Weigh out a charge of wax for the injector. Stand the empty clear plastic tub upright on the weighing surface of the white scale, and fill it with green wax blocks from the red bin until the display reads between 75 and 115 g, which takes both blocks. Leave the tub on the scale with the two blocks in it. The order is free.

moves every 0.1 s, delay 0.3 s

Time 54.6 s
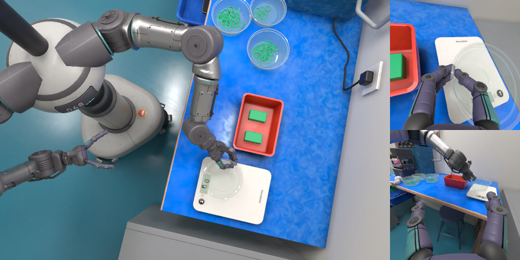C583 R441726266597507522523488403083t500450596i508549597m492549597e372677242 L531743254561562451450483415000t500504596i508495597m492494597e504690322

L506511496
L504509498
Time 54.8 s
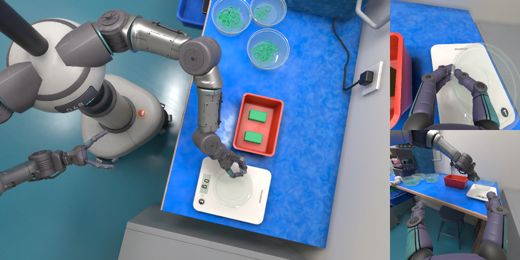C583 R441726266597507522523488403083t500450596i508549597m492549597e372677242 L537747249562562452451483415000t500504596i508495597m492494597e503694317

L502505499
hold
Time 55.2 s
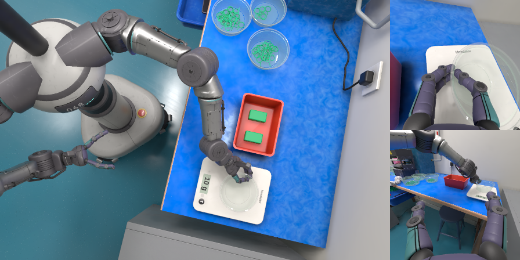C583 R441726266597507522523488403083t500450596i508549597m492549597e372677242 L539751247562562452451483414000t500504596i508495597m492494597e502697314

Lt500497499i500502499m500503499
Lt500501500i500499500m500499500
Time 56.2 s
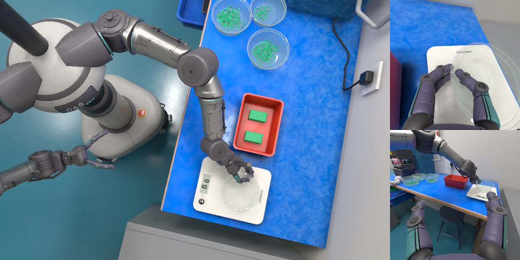C583 R441726266597507522523488403083t500450596i508549597m492549597e372677242 L540751248562562452451483414004t500507597i508491597m492492597e502697315

L506472524504494506500t500512499i500488499m500488499
L508477536505492509500t500510500i500490500
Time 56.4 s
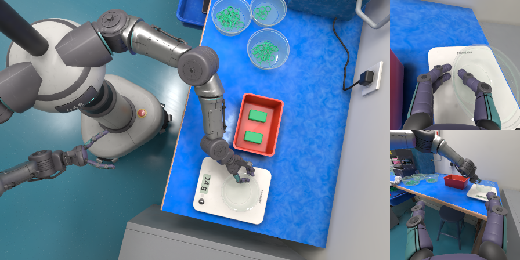C583 R441726266597507522523488403083t500450596i508549597m492549597e372677242 L540749249562562452451483414015t500513597i508487597m492487597e503694317

L510487544507490511500t500506500i500495500m500494500
L511501546508489511500
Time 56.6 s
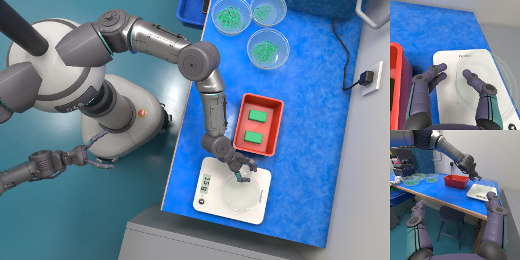C583 R441726266597507522523488403083t500450596i508549597m492549597e372677242 L541743252562566456455484412029t500520596i508480597m492480597e503689321

L510512544508490511500
L507521532505493508500
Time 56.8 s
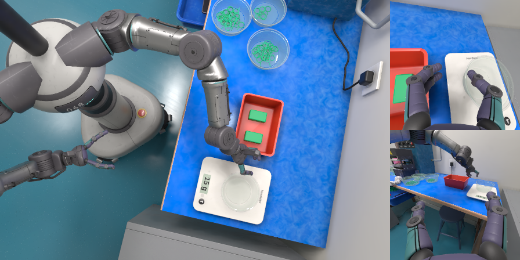C583 R441726266597507522523488403083t500450596i508549597m492549597e372677242 L543739261559572463462484409041t500526596i508474597m492475597e505687328

L505526518503495504500
L503524508502497502500
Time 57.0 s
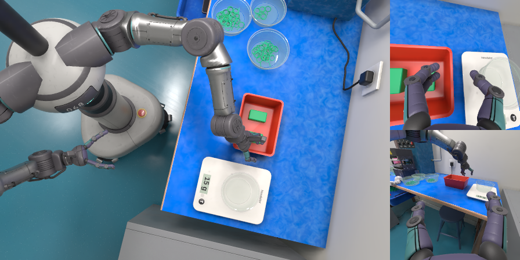C583 R441726266597507522523488403083t500450596i508549597m492549597e372677242 L546740271555579473471487405043t500528596i508473597m492473597e506687334

L501518503
L500510501
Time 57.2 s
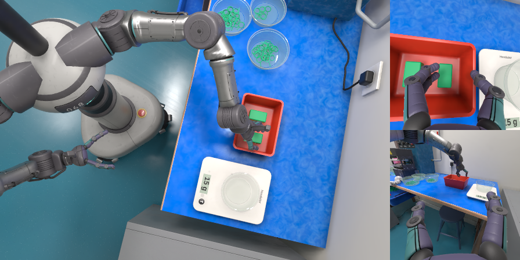C583 R441726267597507522523488403083t500450596i508549597m492549597e372677242 L547746277552582478476489404044t500528596i508473597m492473597e507689335

hold
hold
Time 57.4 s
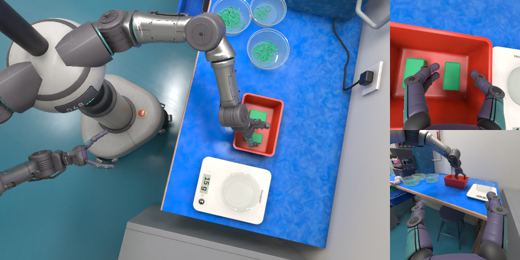C583 R441726266597507522523488403083t500450596i508549597m492549597e372677242 L548750279552583480478490403044t500528596i508473597m492473597e507691334

hold
L499500500
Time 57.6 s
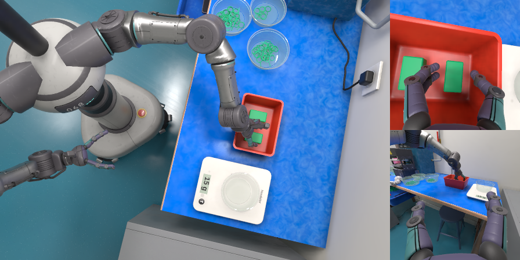C583 R441726266597507522523488403083t500450596i508549597m492549597e372677242 L548752279552583480478490403044t500528596i508473597m492473597e507691334

L499503500500501501500
L500505500
L500505500
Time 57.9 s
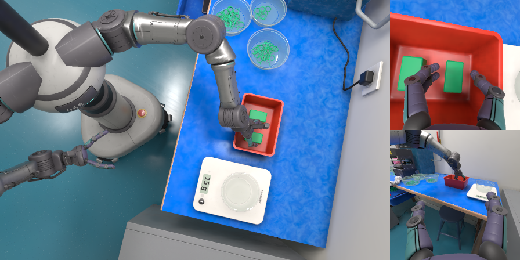C583 R441726266597507522523488403083t500450596i508549597m492549597e372677242 L547752279552583480478490403044t500528596i508473597m492473597e507691334

L500505500
L500505500
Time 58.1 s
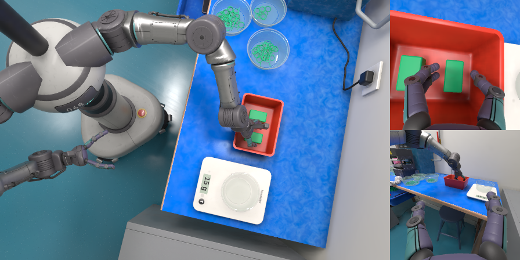C583 R441726266597507522523488403083t500450596i508549597m492549597e372677242 L547753279551584479477490403044t500528596i508473597m492473597e507692334

L499505500
L499506500
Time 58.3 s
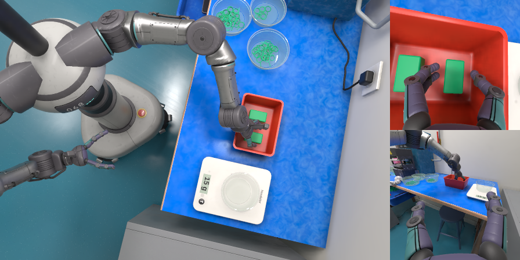C583 R441726266597507522523488403083t500450596i508549597m492549597e372677242 L547755279551584479477490403044t500528596i508473597m492473597e507692333

L500506500
L500505500
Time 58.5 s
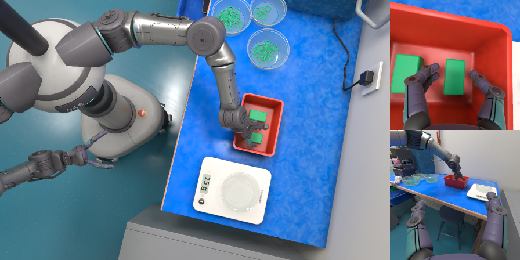C583 R441726266597507522523488403083t500450596i508549597m492549597e372677242 L547756279551584479477490403044t500528596i508473597m492473597e507693333

L500505500
L500504500
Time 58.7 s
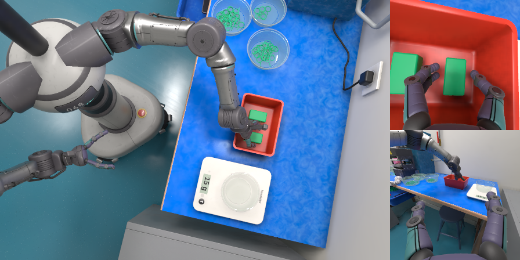C583 R441726266597507522523488403083t500450596i508549597m492549597e372677242 L547757279551584479477490403044t500528596i508473597m492473597e508693332

hold
hold
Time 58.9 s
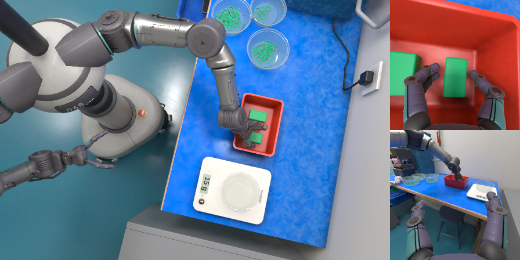C583 R441726266597507522523488403083t500450596i508549597m492549597e372677242 L547758279551584479477490403044t500528596i508473597m492473597e508694332

hold
hold
